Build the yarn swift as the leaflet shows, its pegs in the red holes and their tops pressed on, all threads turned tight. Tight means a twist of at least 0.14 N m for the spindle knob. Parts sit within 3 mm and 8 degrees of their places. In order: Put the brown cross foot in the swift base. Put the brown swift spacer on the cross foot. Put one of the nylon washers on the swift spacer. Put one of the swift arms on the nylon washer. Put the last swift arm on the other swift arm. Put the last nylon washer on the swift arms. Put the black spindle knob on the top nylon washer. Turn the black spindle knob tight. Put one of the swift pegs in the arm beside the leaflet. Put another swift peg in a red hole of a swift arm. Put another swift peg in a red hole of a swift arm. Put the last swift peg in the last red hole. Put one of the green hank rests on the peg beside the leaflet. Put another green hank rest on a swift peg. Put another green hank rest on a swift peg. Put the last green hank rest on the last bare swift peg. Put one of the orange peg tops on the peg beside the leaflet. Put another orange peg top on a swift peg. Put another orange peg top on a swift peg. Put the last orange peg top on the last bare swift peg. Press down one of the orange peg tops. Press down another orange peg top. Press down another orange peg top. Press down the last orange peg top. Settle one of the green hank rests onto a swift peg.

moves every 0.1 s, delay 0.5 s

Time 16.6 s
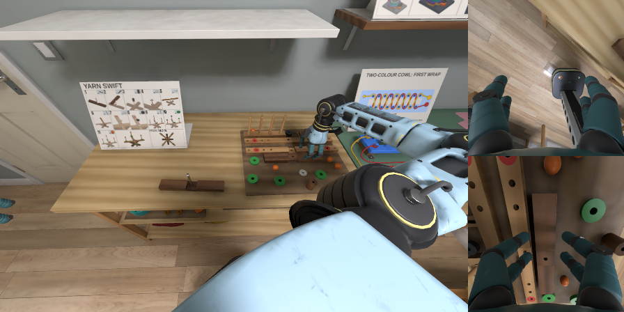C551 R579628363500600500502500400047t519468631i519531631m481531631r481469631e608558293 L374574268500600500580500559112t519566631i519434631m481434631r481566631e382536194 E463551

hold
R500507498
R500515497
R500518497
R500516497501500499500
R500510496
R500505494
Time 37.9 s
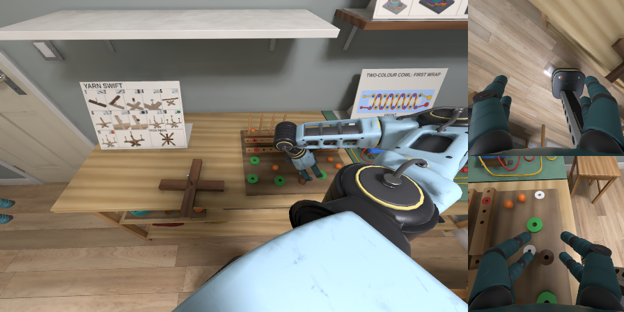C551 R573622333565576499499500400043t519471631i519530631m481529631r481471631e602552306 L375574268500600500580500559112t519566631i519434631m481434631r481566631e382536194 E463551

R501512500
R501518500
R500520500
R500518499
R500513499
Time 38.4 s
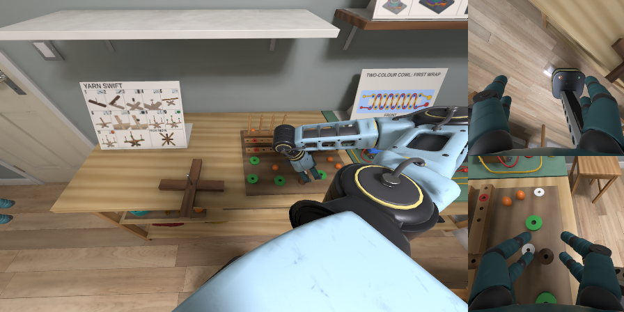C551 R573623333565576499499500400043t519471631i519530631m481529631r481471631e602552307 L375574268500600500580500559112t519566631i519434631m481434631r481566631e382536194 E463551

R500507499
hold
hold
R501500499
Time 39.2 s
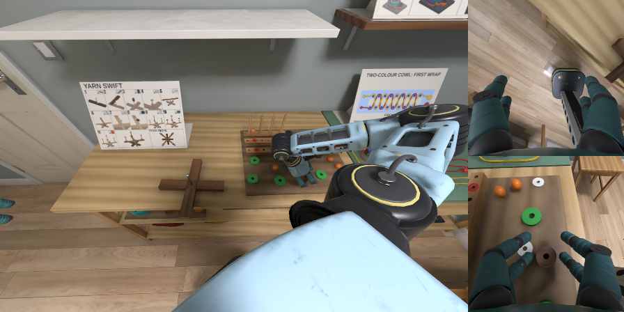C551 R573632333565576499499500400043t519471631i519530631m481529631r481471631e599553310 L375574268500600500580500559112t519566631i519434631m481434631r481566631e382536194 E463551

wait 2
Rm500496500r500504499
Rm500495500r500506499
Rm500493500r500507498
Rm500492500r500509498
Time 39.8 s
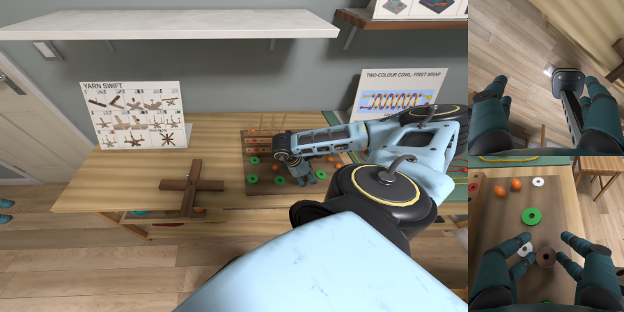C551 R573632333565576499499500400043t519471631i519530631m481522631r481478632e600553310 L375574268500600500580500559112t519566631i519434631m481434631r481566631e382536194 E463551

Rm500490498r500509497
Rm500490497r500510497
hold
hold
R500493499
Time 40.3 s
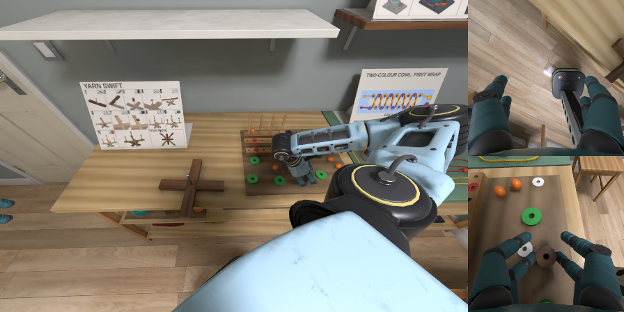C551 R573632333565576499499500400043t519471631i519530631m481521632r481479632e600553310 L375574268500600500580500559112t519566631i519434631m481434631r481566631e382536194 E463551

R500485499
R499475499500498501500
R497469499500495503500
R493466501500491505500e510497482
R489466505500488507500e509499483
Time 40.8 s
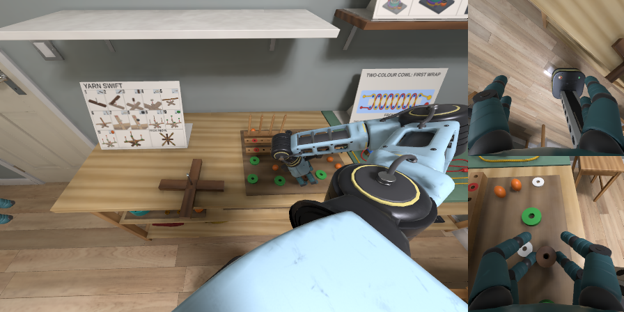C551 R573632333565576499499500400043t519471631i519530631m481521632r481479631e600553310 L375574268500600500580500559112t519566631i519434631m481434631r481566631e382536194 E463551

R481467513499484509500e505500490
R472469519498482510500e500501500
R464472520498480510500e494502510
R458474518498479510500
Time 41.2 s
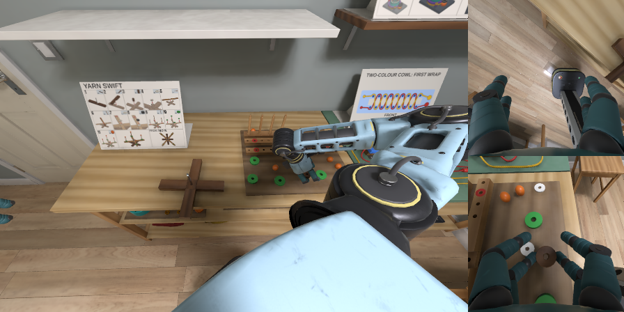C551 R572624333563578501502500400043t519471631i519530631m481521632r481479631e603551305 L375574268500600500580500559112t519566631i519434631m481434631r481566631e382536194 E463551

R454478512497479510500
R451482507496479510500
R450486502496478509500
R449489498496478507500
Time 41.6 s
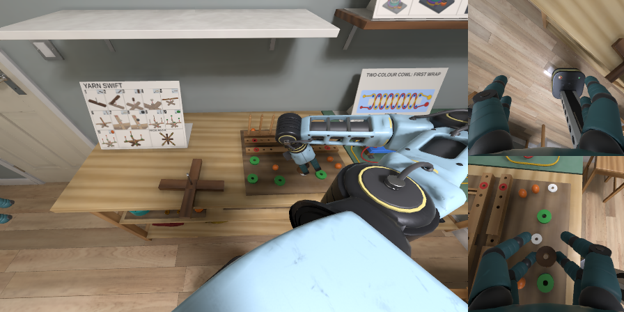C551 R565613338554584511520500402043t519471631i519530631m481521632r481479631e604551304 L375574268500600500580500559112t519566631i519434631m481434631r481566631e382536194 E463551

R449491495496477506500
R449493492496477505500
R450494489497477504500
R451494487498476503500
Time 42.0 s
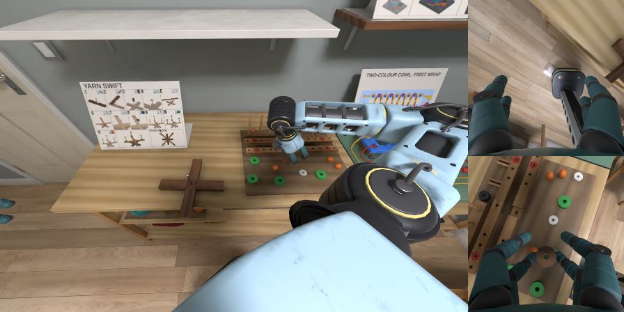C551 R549606342540590519543499410043t519471631i519530631m481521632r481479631e599551311 L375574268500600500580500559112t519566631i519434631m481434631r481566631e382536194 E463551

R453495486499476502500
R454495487500476501500e464495524
R454496490501477500500e461492523
R453495493503477499500e458494523
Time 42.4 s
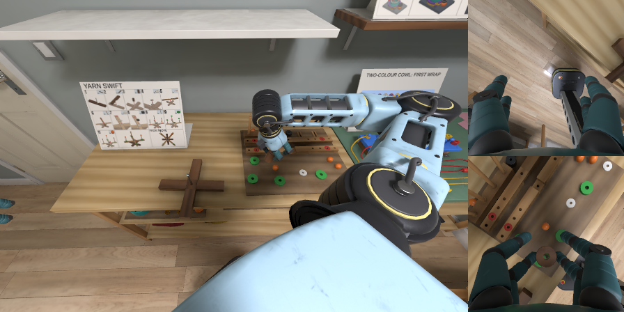C551 R531603341529593524566499425043t519471631i519530631m481521632r481479631e590550320 L375574268500600500580500559112t519566631i519434631m481434631r481566631e382536194 E463551

R452495497505477499500e457496520
R451495499506477498500e456496518
R451496500507477498500e454494514
R451496500508478499500e455495511
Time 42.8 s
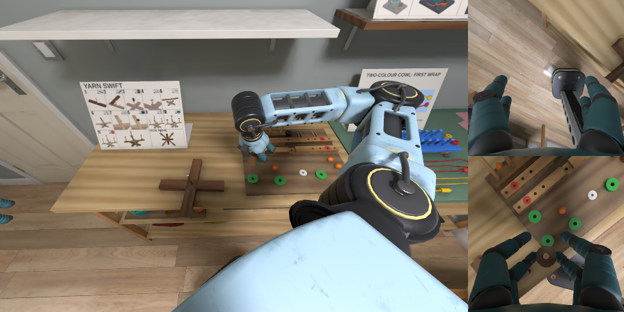C551 R513602337519593531586499448043t519471631i519530631m481521632r481479631e578549329 L375574268500600500580500559112t519566631i519434631m481434631r481566631e382536194 E463551

R451496501509478499500
R452496501510479500500
R453498501511479500500
R454500501512479501500
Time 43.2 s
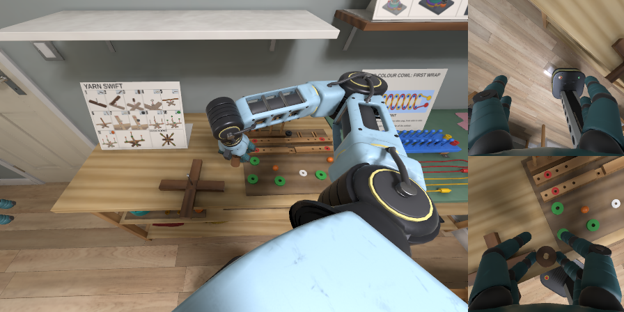C551 R498600337513591539595499470043t519471631i519530631m481521632r481479631e563547336 L375574268500600500580500559112t519566631i519434631m481434631r481566631e382536194 E463551

R455503501512479502500
R458506501511481503500
R463512501509485503500
R469517501507489502500
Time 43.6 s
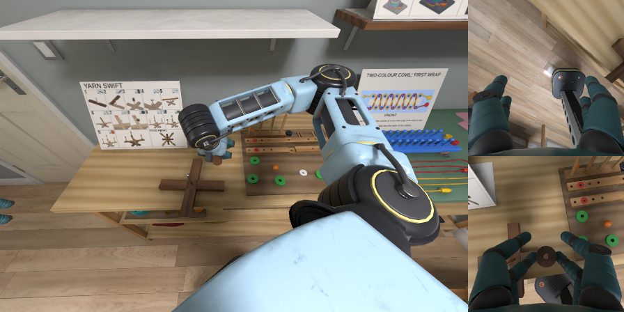C551 R482599338504586550600499494043t519471631i519530631m481521632r481479631e549546338 L375574268500600500580500559112t519566631i519434631m481434631r481566631e382536194 E463551

R480520501504493502500
R490519500
R498513500
hold
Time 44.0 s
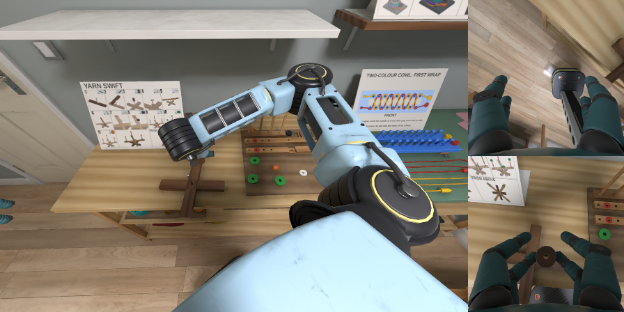C551 R466600338490579560599499517043t519471631i519530631m481521632r481479631e539546338 L375574268500600500580500559112t519566631i519434631m481434631r481566631e382536194 E463551

hold
hold
hold
hold
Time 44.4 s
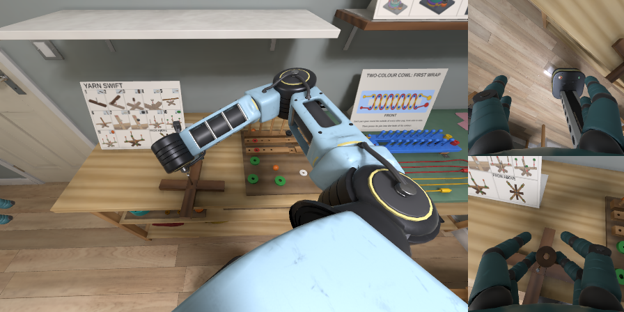C551 R459606339485576563597499524043t519471631i519530631m481521632r481479631e535549338 L375574268500600500580500559112t519566631i519434631m481434631r481566631e383536194 E463551

hold
R502500500
hold
hold
hold
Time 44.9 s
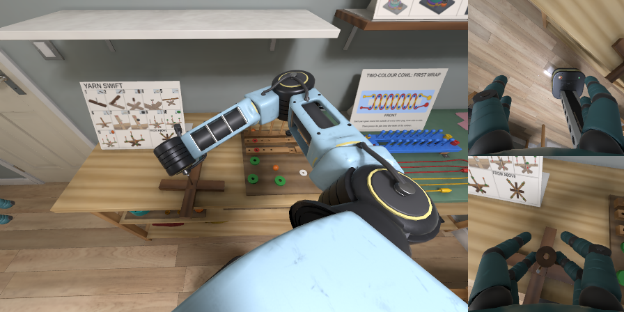C551 R459607339484576563597500525043t519471631i519530631m481521632r481479631e535550338 L375574268500600500580500559112t519566631i519434631m481434631r481566631e382536194 E463551

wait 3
R500499493
R498499487
R496499481
R495500479
R496502482
R497504488
hold
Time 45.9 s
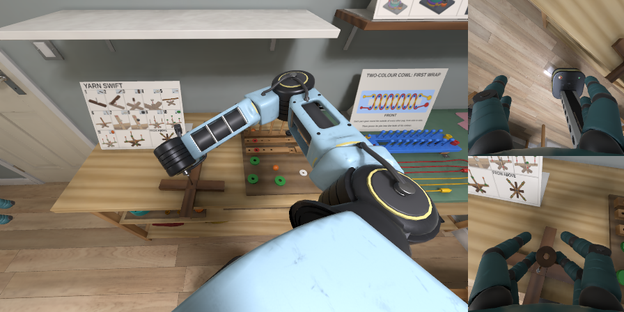C551 R459607336484576563597500525043t519471631i519530631m481521632r481479631e534550337 L375574268500600500580500559112t519566631i519434631m481434631r481566631e382536194 E463551

R501502497
hold
hold
R501499500
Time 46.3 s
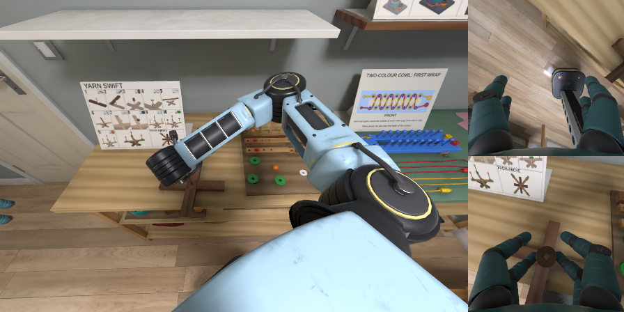C551 R457608331484576563597500525043t519471631i519530631m481521632r481479631e529551337 L375574268500600500580500559112t519566631i519434631m481434631r481566631e383536194 E463551

hold
R501500500
R500502500
R500504500
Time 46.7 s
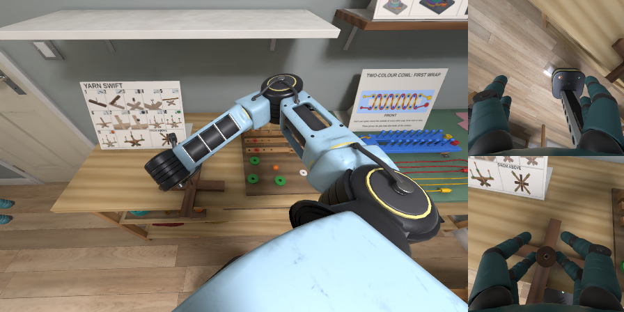C551 R457608331484576563597500525043t519471631i519530631m481521632r481479631e529551337 L375574268500600500580500559112t519566631i519434631m481434631r481566631e382536194 E463551

R500505500
R501505500
R502505499
R501499500
R501497500
hold
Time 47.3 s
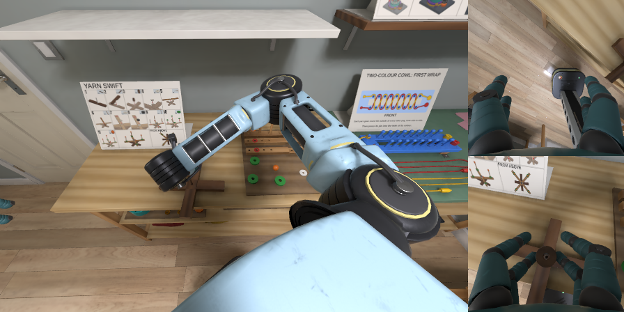C551 R456609331484576563597500525043t519471631i519530631m481521632r481479631e528552336 L375574268500600500580500559112t519566631i519434631m481434631r481566631e382536194 E463551

hold
hold
hold
R501492499
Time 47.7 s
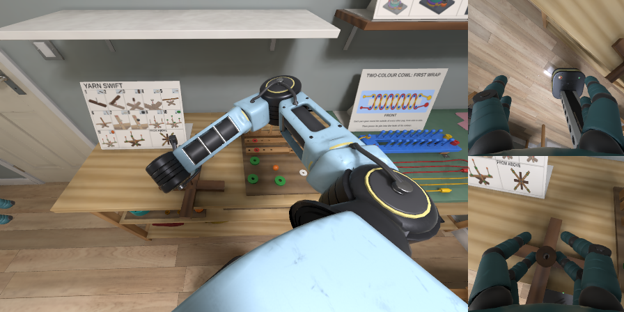C551 R456610331484576563597500525043t519471631i519530631m481521632r481479631e528552336 L375574268500600500580500559112t519566631i519434631m481434631r481566631e382536194 E463551

R501485500
R502479502501498500500
R503477506501496500500
R504483513500493500500
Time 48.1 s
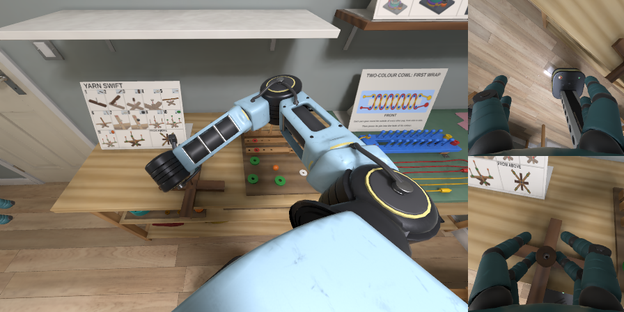C551 R456609331484576563597500525043t519471631i519530631m481521632r481479631e528552336 L375574268500600500580500559112t519566631i519434631m481434631r481566631e382536194 E463551

R504490519500492500500
R504500520500492500500
R504507517500493500500
R503513511
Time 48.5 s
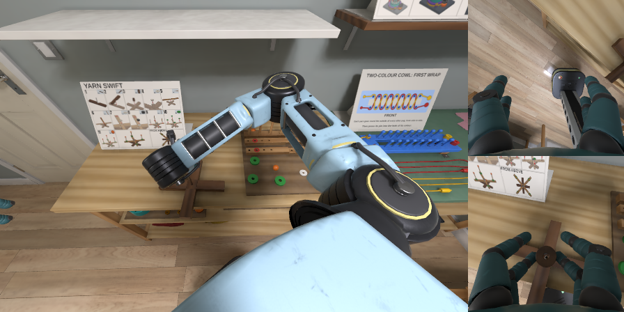C551 R457604332483576563596500527043t519471631i519530631m481521632r481479631e530549337 L375574268500600500580500559112t519566631i519434631m481434631r481566631e383536194 E463551

R502515505
R502511502
hold
hold
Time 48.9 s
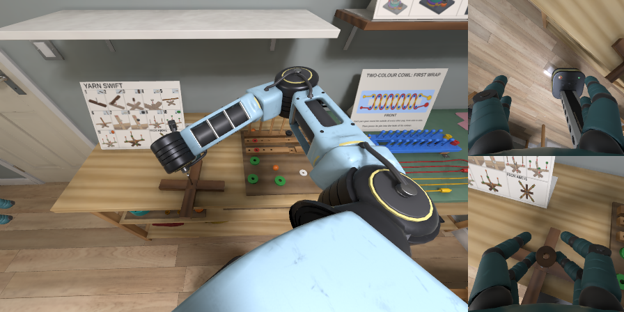C551 R457603338478576561594500535043t519471631i519530631m481521632r481479631e537548338 L375574268500600500580500559112t519566631i519434631m481434631r481566631e382536194 E463551

hold
hold
hold
hold
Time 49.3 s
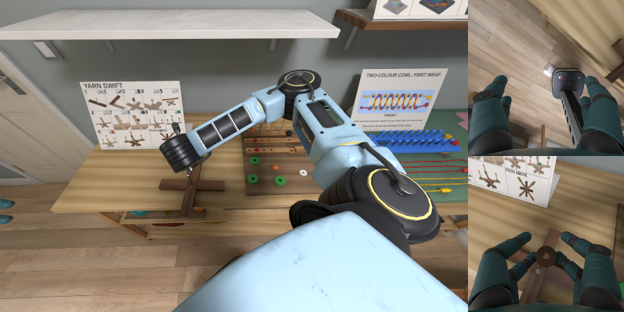C551 R458607339476576561593500537043t519471631i519530631m481521632r481479631e538550338 L375574268500600500580500559112t519566631i519434631m481434631r481566631e382536194 E463551

hold
R500500492
R499500485
R498500479
R498500477
R498502482
R499505488
hold
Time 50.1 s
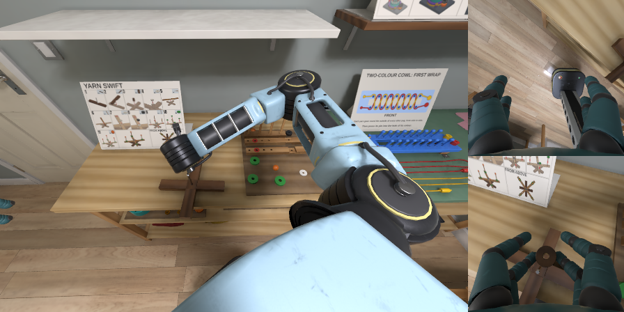C551 R457607338476576561593500537043t519471631i519530631m481521632r481479631e537550338 L375574268500600500580500559112t519566631i519434631m481434631r481566631e382536194 E463551

hold
hold
R501500499500499500500
hold
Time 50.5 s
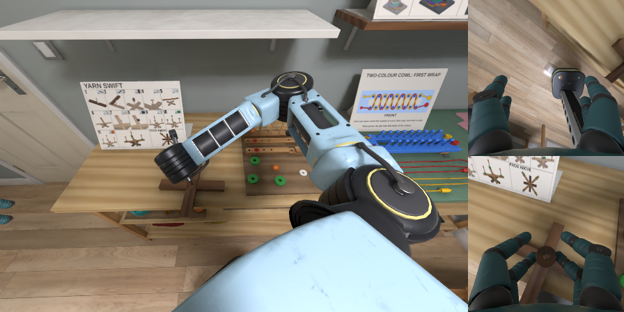C551 R456607332476576561593499537043t519471631i519530631m481520632r481479631e533551338 L375574268500600500580500559112t519566631i519434631m481434631r481566631e382536194 E463551

hold
R502500500
R502502500
R502504500
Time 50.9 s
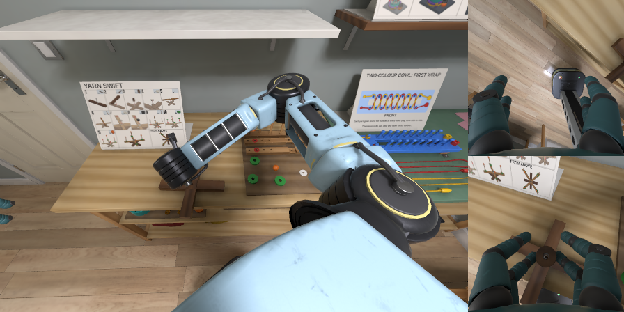C551 R456608331476576561593499537043t519471631i519530631m481521632r481479631e533551337 L375574268500600500580500559112t519566631i519434631m481434631r481566631e382536194 E463551

R502505499
R501505499
R501504499
R501503500
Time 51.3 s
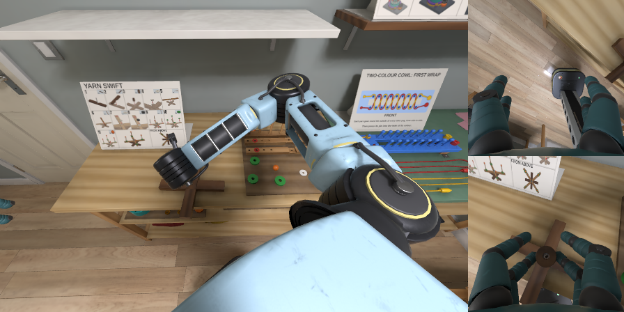C551 R456609331476576560593499537043t519471631i519530631m481521632r481479631e533551337 L375574268500600500580500559112t519566631i519434631m481434631r481566631e382536194 E463551

R501502500
hold
hold
hold
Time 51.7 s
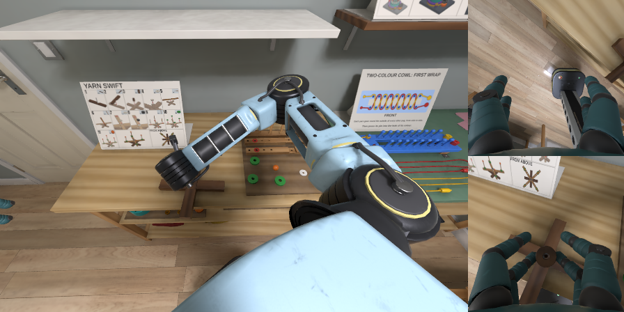C551 R456611331476576560593499537043t519471631i519530631m481521632r481479631e533552337 L375574268500600500580500559112t519566631i519434631m481434631r481566631e382536194 E463551

R501507499
R501515499500501500500
R502526500
R502532500
R502534499
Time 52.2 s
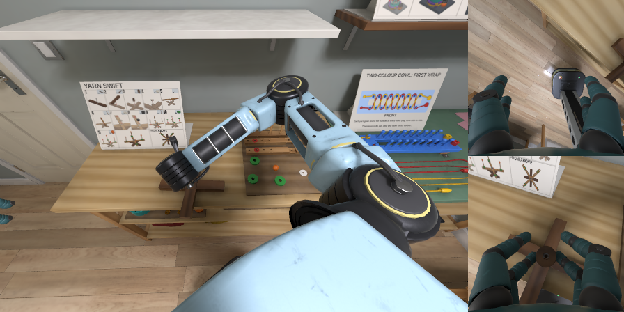C551 R456611331476576560593499537043t519471631i519530631m481521632r481479631e533552337 L375574268500600500580500559112t519566631i519434631m481434631r481566631e382536194 E463551

R501530499
R501523499
R501516499499500501500
R502509500
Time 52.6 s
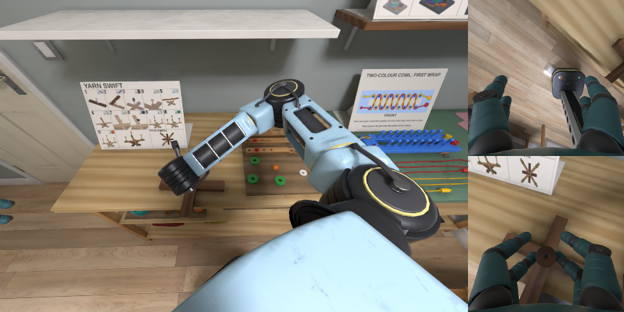C551 R456618331477576561593499537043t519471631i519530631m481521632r481479631e531556337 L375574268500600500580500559112t519566631i519434631m481434631r481566631e382536194 E463551

R502504500
hold
hold
Rm500499499r500501500
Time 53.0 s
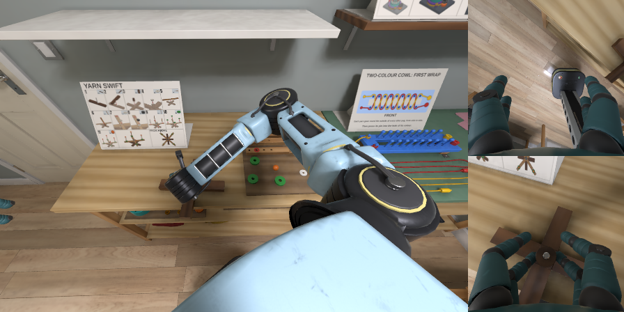C551 R456627331477576561593499536043t519471631i519530631m481521632r481479631e530560336 L375574268500600500580500559112t519566631i519434631m481434631r481566631e382536194 E463551

Rt500494502i500505502m500506501r500494502
Rt500483503i500517503m500520503r500479504
Rt500474501i500529501m500535501r500466501
Rt500471498i500531498m500538498r500462498
Rt500479497m500528496r500472496
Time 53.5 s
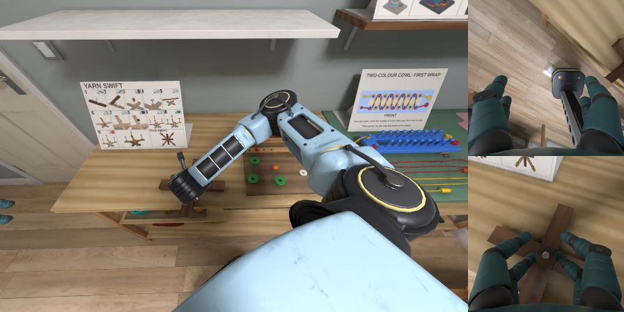C551 R457628331476576560593500536043t519470631i519530631m481522632r481479632e531561336 L375574268500600500580500559112t519566631i519434631m481434631r481566631e382536194 E463551

hold
hold
hold
R504497491t500506500i500495500m500495500r500505500
